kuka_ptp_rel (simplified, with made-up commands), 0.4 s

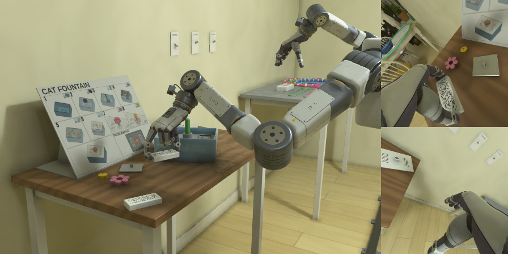R joints 100 41 -71 112 -109 98 -114, 530 -137 299, 0 0 -100, 100 0 0, 96, tips 15 -12 123, 21 106 124, 4 106 125, -13 107 122, -28 104 102. L joints 18 57 2 97 20 -108 74, 473 599 81, 0 0 -100, -12 -99 0, 85, tips 15 2 125, 24 -97 125, 6 -98 125, -10 -41 60, -21 -40 55. Torso joints 605. Base. Camera -389 1300 434, 71 -67 -24, -68 -73 0

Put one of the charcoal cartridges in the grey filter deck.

R: PTP_REL {A1 -0.01, A2 0.01, A3 0.01, A4 -0.06, A5 0.01, A6 -0.02, A7 -0.05}
L: PTP_REL {A1 21.97, A2 5.25, A3 -28.42, A4 -5.46, A5 10.92, A6 -5.70, A7 19.28}
L: GRIP(70.0)
L: SET_ring({ring_x 0.1, ring_y -0.4, ring_z -2.9})
L: SET_little({little_x -0.3, little_y -1.2, little_z -2.1})
